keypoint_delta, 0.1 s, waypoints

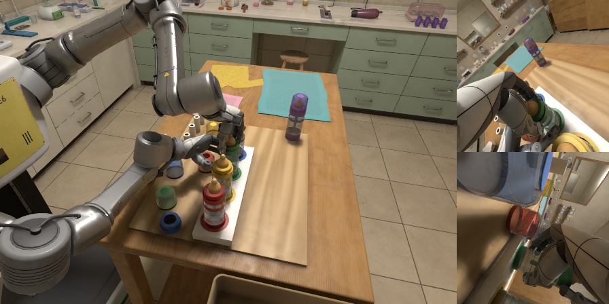R 11 569 625, 88 39 -28, 30 0 95, 48, tips 13 18 134, 25 82 136, 6 82 135, -11 81 131. L 18 493 624, 0 100 0, -49 0 -87, 51, tips 13 -14 134, 25 -80 136, 7 -82 136, -11 -44 71. Base. Camera 1499, 1 64 77, 100 -2 0

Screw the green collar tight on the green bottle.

R499499499507501516496500489t497524495i500488498m501491497r500497499 L499500501490500513512500485t500497500i500501499m500502499r499500499 B500500500
